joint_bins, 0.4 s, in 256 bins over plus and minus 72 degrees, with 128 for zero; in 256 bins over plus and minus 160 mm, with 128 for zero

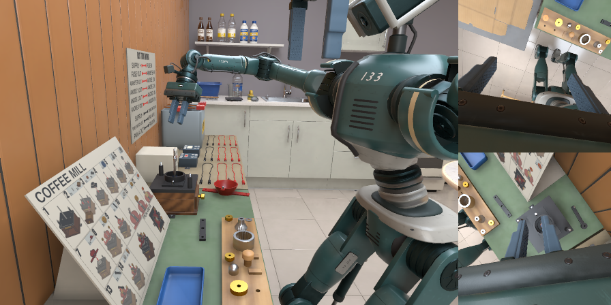R joints 115 63 -110 87 -61 68 -39, 536 -310 1057, 26 42 -87, 85 -52 0, 22. L joints 145 53 -104 101 -51 113 -128, 350 261 1249, 0 0 -100, 0 -100 0, 110. Torso joints 389. Base. Camera 533 688 1224, -16 -95 -26, -99 16 3

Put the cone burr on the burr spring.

126 131 129 149 125 124 131 58 128 128 128 128 128 128 128 255 128 128 128 128
